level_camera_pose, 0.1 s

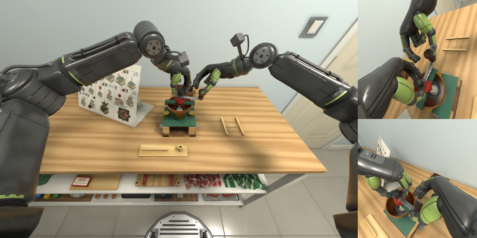R 81 272 435, -60 77 -22, -34 0 94, 37, tips 15 21 124, 24 73 125, 6 73 126, -10 41 66, -22 39 59. L 5 284 427, -1 100 -1, -68 -2 -73, 29, tips 15 -25 124, 24 -69 125, 6 -69 125, -9 -40 64, -22 -39 57. Base. Head 0 46. Camera 498, 0 72 70, 100 0 0
R520568359440577478466500594037t500500500i500500500m500500500r500500500l500500500 L501571357499600499432498427029t500500500i500500500m500500500r500500500l500500500 B500500500 E500500

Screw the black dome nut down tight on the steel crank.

R520568359440577478466500594036t500500501l501500499 L502571357500600499470499405021t499496500i499503500m500504500r499500501l500500503
